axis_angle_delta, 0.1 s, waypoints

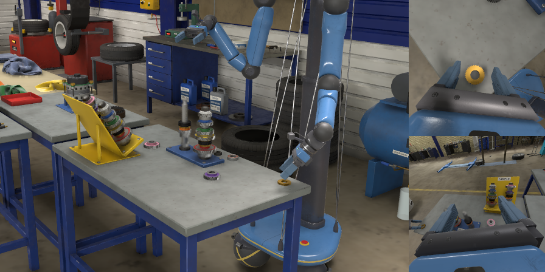R 460 -356 494, 91 28 -31, 30 -95 0, 94. L 518 360 50, 43 -46 -78, -72 -69 0, 71. Base. Camera 2038 1685 815, -61 -73 -30, -77 64 1

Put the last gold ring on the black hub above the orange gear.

right position: 0.0 0.0 0.0
left position: 0.0 0.0 -2.2; rotation: 0.57 -0.06 -0.82 0.3
base: 0.0 0.0 0.0
